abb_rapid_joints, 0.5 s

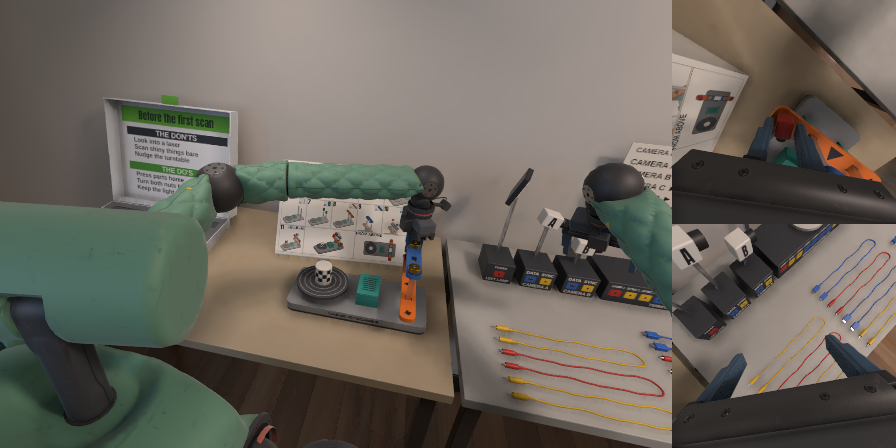R joints 115 85 -90 107 -108 102 -135, 653 -711 254, 32 -35 -88, -53 -84 14, 110. L joints 101 -5 -91 71 101 -92 13, 756 -327 119, 0 1 -100, -90 -44 0, 30. Torso joints 478. Base. Camera -105 -267 679, 85 16 -50, 21 -98 6
T_ROB_R: MoveAbsJ [115.2,85.4,-89.8,106.8,-107.9,101.6,-134.8], vmax, fine, tool0;
T_ROB_R: g_MoveTo 110.0;
T_ROB_L: MoveAbsJ [101.2,-5.3,-90.7,71.1,100.7,-91.9,12.6], vmax, fine, tool0;
T_ROB_L: g_MoveTo 30.0;
Set_torso [477.9];
Set_base [0.0,0.0,0.0];

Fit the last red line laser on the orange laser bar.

T_ROB_R: MoveAbsJ [115.2,85.3,-89.8,106.9,-107.9,101.7,-134.7], vmax, fine, tool0;
T_ROB_L: MoveAbsJ [105.1,-2.5,-88.8,71.1,103.6,-95.1,15.1], vmax, fine, tool0;
